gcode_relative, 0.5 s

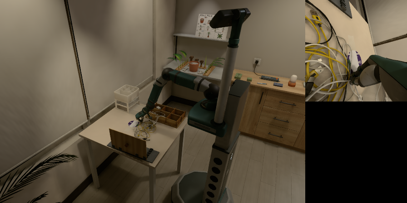R 665 25 26, 13 -38 -91, 82 56 -11, 0, tips 14 40 126, 23 47 124, 6 50 127. Base. Camera -329 1239 1151, 50 -70 -51, -82 -58 0

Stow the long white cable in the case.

G91 G1 X-0.4 Y-0.6 Z27.5
